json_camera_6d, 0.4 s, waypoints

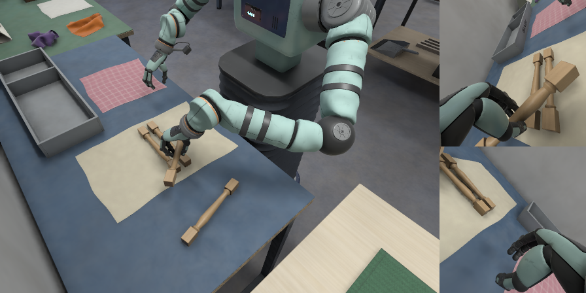R -223 -229 1004, 0 66 75, -77 48 -42, 34, tips 13 16 104, 18 63 105, 3 63 105. L -119 15 778, 0 66 75, 100 7 -7, 14, tips 12 -25 104, 17 -51 105, 3 -52 105. Base. Camera 679, 0 -66 -75
{"right": {"position": [-0.223, -0.229, 1.004], "rotation": [0.638, 0.579, -0.508, -0.770, 0.477, -0.423], "gripper": 0.034, "thumb": [0.013, 0.016, 0.104], "index": [0.018, 0.063, 0.105], "middle": [0.003, 0.063, 0.105]}, "left": {"position": [-0.119, 0.015, 0.778], "rotation": [0.096, -0.749, 0.656, 0.995, 0.071, -0.065], "gripper": 0.014, "thumb": [0.012, -0.025, 0.104], "index": [0.017, -0.051, 0.105], "middle": [0.003, -0.052, 0.105]}, "base": [0.000, 0.000, 0.000]}

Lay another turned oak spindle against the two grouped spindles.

{"right": {"position": [-0.222, -0.228, 1.004], "rotation": [0.637, 0.582, -0.505, -0.771, 0.478, -0.421], "gripper": 0.034, "thumb": [0.013, 0.016, 0.104], "index": [0.018, 0.063, 0.105], "middle": [0.003, 0.063, 0.105]}, "left": {"position": [-0.140, -0.020, 0.801], "rotation": [-0.340, -0.707, 0.620, 0.940, -0.260, 0.219], "gripper": 0.000, "thumb": [0.015, -0.040, 0.099], "index": [0.017, -0.042, 0.102], "middle": [0.003, -0.049, 0.103]}, "base": [0.000, 0.000, 0.000]}
